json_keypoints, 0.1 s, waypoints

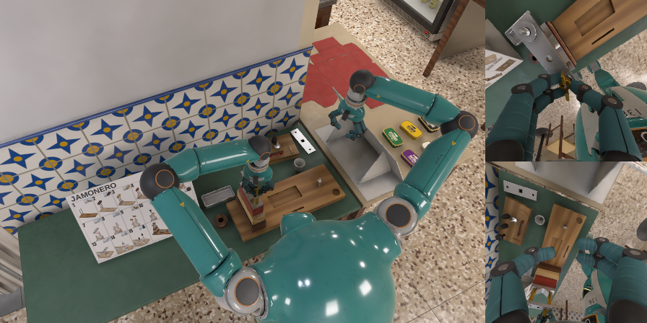R 389 -327 348, 1 1 -100, -91 -41 -1, 29, tips 0 -23 129, 12 23 131, -12 22 130. L 333 33 287, 0 0 -100, -60 -80 0, 5, tips 0 13 144, 12 -12 146, -12 -7 144. Base. Camera -212 322 1336, 53 -23 -82, -41 -91 -1
{"right": {"points": [388.2, -328.4, 467.7, 411.6, -317.3, 348.0, 367.1, -337.1, 347.4], "thumb": [0.0, -23.3, 129.3], "index": [11.5, 22.5, 130.5], "middle": [-11.5, 22.3, 130.2]}, "left": {"points": [333.5, 33.6, 407.4, 325.9, 23.2, 287.4, 341.1, 43.3, 287.3], "thumb": [0.0, 12.9, 143.8], "index": [11.5, -11.9, 145.9], "middle": [-11.5, -6.8, 143.7]}, "base": [0.0, 0.0, 0.000]}

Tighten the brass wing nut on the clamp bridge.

{"right": {"points": [388.9, -328.3, 467.6, 412.1, -317.0, 347.8, 367.3, -337.5, 347.4], "thumb": [0.0, -23.7, 129.3], "index": [11.5, 22.6, 130.5], "middle": [-11.5, 22.8, 130.2]}, "left": {"points": [333.2, 35.9, 407.3, 323.6, 33.4, 287.3, 343.0, 38.1, 287.3], "thumb": [0.0, -6.6, 133.5], "index": [11.5, 7.1, 136.9], "middle": [-11.5, 2.2, 139.7]}, "base": [0.1, 0.0, 0.000]}
